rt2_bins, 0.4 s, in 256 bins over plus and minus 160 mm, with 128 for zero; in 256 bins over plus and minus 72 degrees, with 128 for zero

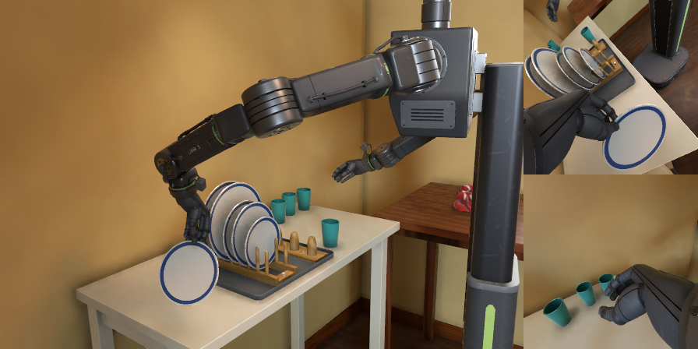R 420 -448 962, 68 46 -57, 57 -82 0, 18, tips 12 24 104, 18 55 105, 4 55 105, -11 55 102, -23 57 92. L 522 347 984, 4 34 -94, 11 93 35, 0, tips 15 -40 103, 20 -51 104, 4 -48 105, -11 -44 101, -23 -48 91. Base. Camera -87 1232 1386, 42 -88 -23, -90 -43 -3

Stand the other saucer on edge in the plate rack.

0 127 127 128 128 128 128 198 128 128 128 128 128 128 128 128 128 128 128 128 128 128 128 127 127 129 128 128 128 255 128 128 128 128 129 128 128 128 128 128 128 128 128 128 128 100 111 133
